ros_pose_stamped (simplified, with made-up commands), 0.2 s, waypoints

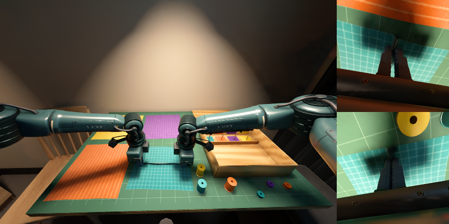R 420 -71 813, 0 1 -100, -100 3 0, 2. L 430 117 814, -3 0 -100, 100 -3 -3, 8. Base. Head -1 31. Camera 119 -1 1257, 86 -1 -51, -2 -100 0
right_pose: {position: {x: 0.4199, y: -0.0714, z: 0.8131}, orientation: {x: -0.696, y: 0.719, z: 0.001, w: 0.004}}
right_gripper: {position: 0.0021}
left_pose: {position: {x: 0.4296, y: 0.1172, z: 0.8135}, orientation: {x: -0.717, y: -0.697, z: 0.012, w: 0.012}}
left_gripper: {position: 0.0079}
base: {forward: 0.0000, left: 0.0000, turn_left: 0.000}
head: {pan: -0.015, tilt: 0.542}

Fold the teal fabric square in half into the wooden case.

right_pose: {position: {x: 0.4202, y: -0.0723, z: 0.8101}, orientation: {x: -0.695, y: 0.719, z: 0.000, w: 0.002}}
right_gripper: {position: 0.0000}
left_pose: {position: {x: 0.4246, y: 0.1172, z: 0.8105}, orientation: {x: -0.717, y: -0.697, z: 0.016, w: 0.016}}
left_gripper: {position: 0.0082}
